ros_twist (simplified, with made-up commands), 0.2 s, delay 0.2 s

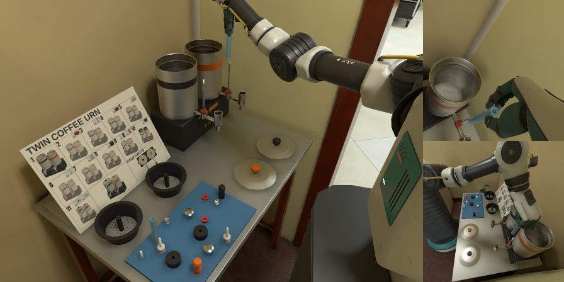R 455 -733 421, 0 1 -100, 23 -97 -1, 9, tips 14 35 124, 23 59 125, 6 60 125, -10 43 56, -22 42 51. Base. Camera 249 350 833, 18 -75 -64, -97 -24 1

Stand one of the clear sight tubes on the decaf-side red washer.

twist: {linear: {x: -0.001, y: -0.004, z: -0.002}, angular: {x: 0.00, y: 0.00, z: 0.00}}
gripper: {position: 0.000}
thumb: {thumb_x: 0.000, thumb_y: 0.000, thumb_z: 0.000}
index: {index_x: 0.000, index_y: 0.000, index_z: 0.000}
middle: {middle_x: 0.000, middle_y: 0.000, middle_z: 0.000}
ring: {ring_x: 0.000, ring_y: 0.000, ring_z: 0.000}
little: {little_x: 0.000, little_y: 0.000, little_z: 0.000}
cmd_vel: {linear: {x: 0.000, y: 0.000}, angular: {z: 0.00}}
